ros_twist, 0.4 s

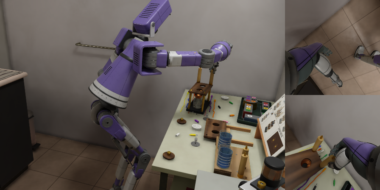R 635 -37 1012, 0 -1 -100, 25 97 -1, 18, tips 14 29 124, 24 62 126, 7 60 125, -10 40 61. L 17 366 485, -53 -61 -59, -30 -52 80, 96, tips 15 12 123, 21 -106 124, 4 -106 125, -13 -107 122. Base. Camera -553 -1482 1512, 38 85 -37, 92 -39 5

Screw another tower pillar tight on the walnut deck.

right_twist: {linear: {x: -0.001, y: 0.000, z: 0.000}, angular: {x: 0.01, y: 0.00, z: -1.65}}
right_gripper: {position: 0.002}
right_thumb: {thumb_x: 0.001, thumb_y: 0.010, thumb_z: -0.003}
right_index: {index_x: -0.001, index_y: -0.005, index_z: -0.003}
right_middle: {middle_x: -0.002, middle_y: -0.005, middle_z: -0.004}
right_ring: {ring_x: 0.000, ring_y: 0.003, ring_z: -0.006}
left_twist: {linear: {x: 0.000, y: 0.000, z: 0.000}, angular: {x: 0.00, y: 0.00, z: 0.00}}
left_gripper: {position: 0.096}
left_thumb: {thumb_x: 0.000, thumb_y: 0.000, thumb_z: 0.000}
left_index: {index_x: 0.000, index_y: 0.000, index_z: 0.000}
left_middle: {middle_x: 0.000, middle_y: 0.000, middle_z: 0.000}
left_ring: {ring_x: 0.000, ring_y: 0.000, ring_z: 0.000}
cmd_vel: {linear: {x: 0.000, y: 0.000}, angular: {z: 0.000}}
